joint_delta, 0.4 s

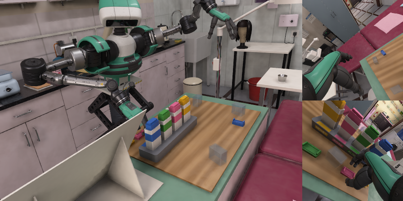R joints 85 97 -94 135 48 -49 53, 420 -316 44, 0 1 -100, 100 2 0, 45, tips 15 17 125, 24 77 125, 6 77 125, -10 40 66, -21 39 59. L joints 116 42 -73 89 75 -93 45, 584 168 365, 1 -1 -100, -100 0 -1, 96, tips 15 12 123, 21 -106 124, 4 -106 125, -13 -107 122, -28 -104 102. Torso joints 210. Base. Camera 997 -918 546, -58 71 -40, 79 60 -9

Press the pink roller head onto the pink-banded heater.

R479486482488452520533489t500506500i500495500m500495500r500501499l500500500
